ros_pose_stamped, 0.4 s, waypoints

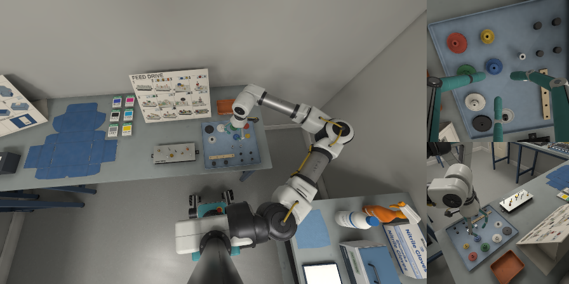R 493 -184 881, -1 1 -100, -74 68 1, 50, tips 0 -31 200, 27 16 200, -27 16 200. Base. Camera 109 -15 1787, 36 -4 -93, -12 -99 0
pose: {position: {x: 0.4927, y: -0.1844, z: 0.8807}, orientation: {x: 0.402, y: -0.915, z: -0.004, w: 0.001}}
gripper: {position: 0.0498}
thumb: {thumb_x: 0.0000, thumb_y: -0.0313, thumb_z: 0.1996}
index: {index_x: 0.0271, index_y: 0.0158, index_z: 0.1997}
middle: {middle_x: -0.0268, middle_y: 0.0159, middle_z: 0.1998}
base: {forward: 0.0000, left: 0.0000, turn_left: 0.000}

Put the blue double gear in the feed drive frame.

pose: {position: {x: 0.4966, y: -0.2022, z: 0.8472}, orientation: {x: 0.410, y: -0.912, z: -0.001, w: 0.001}}
gripper: {position: 0.0501}
thumb: {thumb_x: 0.0000, thumb_y: -0.0316, thumb_z: 0.1999}
index: {index_x: 0.0274, index_y: 0.0159, index_z: 0.1997}
middle: {middle_x: -0.0273, middle_y: 0.0159, middle_z: 0.2002}
base: {forward: 0.0000, left: -0.0001, turn_left: 0.000}
